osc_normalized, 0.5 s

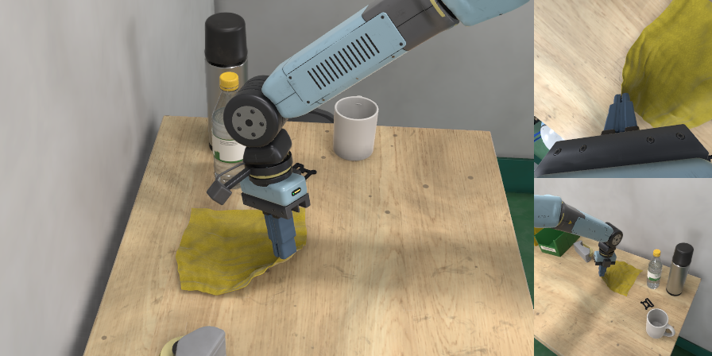R 249 658 63, -25 -12 -96, 81 51 -27, 1. Camera -588 881 879, 76 -18 -62, -23 -97 0

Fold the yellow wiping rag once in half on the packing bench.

[-0.142, -0.072, -0.185, 0.203, -0.385, 0.166, 1.00]
